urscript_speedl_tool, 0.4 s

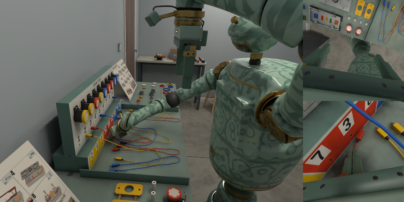R -193 605 966, -49 71 51, 72 0 69, 0. L 84 129 491, 0 100 0, 0 0 100, 110. Base. Camera 620, 1 38 93, 100 -4 0

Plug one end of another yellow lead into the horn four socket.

speedl(in_tool([-0.010, 0.011, -0.013, 0.12, 0.01, -0.11]), a=5) # right
rq_move(255) # right
speedl(in_tool([0.000, 0.000, 0.000, 0.00, 0.00, 0.00]), a=5) # left
rq_move(0) # left
set_base([0.000, 0.000, 0.000])
